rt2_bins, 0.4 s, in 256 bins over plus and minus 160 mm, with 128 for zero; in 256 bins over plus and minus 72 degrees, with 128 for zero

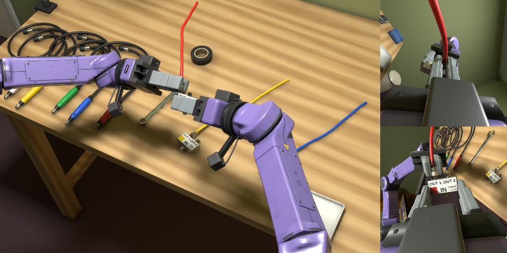R 575 47 1054, 3 91 -41, 61 -34 -71, 54. L 598 89 1072, 13 -96 26, -52 15 84, 11. Camera 92 -437 1865, 43 44 -79, 63 -77 -8

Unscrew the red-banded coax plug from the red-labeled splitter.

0 128 128 128 128 128 128 135 129 127 129 166 150 150 235
